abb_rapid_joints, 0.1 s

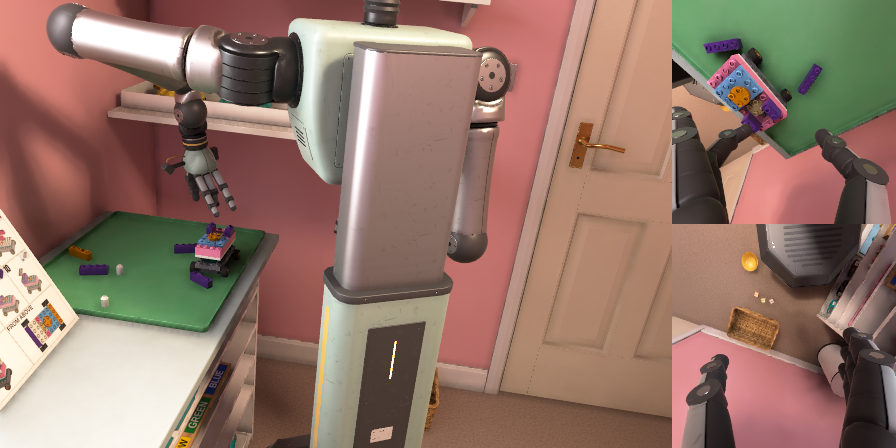R joints -14 3 -15 128 -1 -114 -74, 348 -157 92, 0 0 -100, 0 100 0, 126, tips 0 -75 145, 23 74 147, 0 74 147, -23 74 147. L joints 102 59 -122 121 -60 -3 -10, 432 262 162, 4 -14 -99, 93 36 -2, 73, tips 0 46 145, 23 -101 131, 0 -44 147, -23 -102 129. Torso joints 756. Base. Camera -959 452 716, 85 -34 -39, -33 -94 9
T_ROB_R: MoveAbsJ [-13.5,3.1,-14.7,128.2,-1.1,-114.3,-74.0], vmax, fine, tool0;
T_ROB_R: g_MoveTo 126.1;
T_ROB_R: Set_thumb [0.0,-75.3,145.1];
T_ROB_R: Set_index [23.0,73.6,146.7];
T_ROB_R: Set_middle [0.0,73.6,146.7];
T_ROB_R: Set_ring [-23.0,73.6,146.7];
T_ROB_L: MoveAbsJ [102.3,58.9,-122.3,121.0,-60.0,-3.1,-10.3], vmax, fine, tool0;
T_ROB_L: g_MoveTo 72.6;
T_ROB_L: Set_thumb [0.0,45.8,144.7];
T_ROB_L: Set_index [23.0,-101.0,130.7];
T_ROB_L: Set_middle [0.0,-44.5,146.6];
T_ROB_L: Set_ring [-23.0,-102.4,129.0];
Set_torso [756.0];
Set_base [0.0,0.0,0.0];

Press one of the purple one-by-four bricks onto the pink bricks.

T_ROB_L: MoveAbsJ [101.1,56.2,-123.6,116.9,-59.8,-1.3,-28.6], vmax, fine, tool0;
T_ROB_L: Set_thumb [0.0,45.2,143.9];
T_ROB_L: Set_index [23.0,-103.2,128.5];
T_ROB_L: Set_middle [0.0,-44.4,146.7];
Set_base [0.1,0.0,0.0];
